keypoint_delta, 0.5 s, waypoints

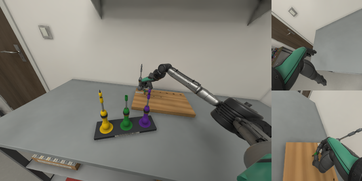R 83 338 554, 0 100 0, -72 0 69, 1, tips 18 34 106, 19 57 108, 7 44 65, -10 41 58, -21 40 53. L -461 147 206, 0 100 0, 35 0 -94, 96, tips 15 12 123, 21 -106 124, 4 -106 125, -13 -107 122, -28 -104 102. Base. Head -20 23. Camera 434, 3 51 86, 100 -5 0

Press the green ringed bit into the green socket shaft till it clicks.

R454432407496500503503500496t501505498i501494497m500501498r499502498l500501498 L500500500500500500500500500 B500500500 E504502
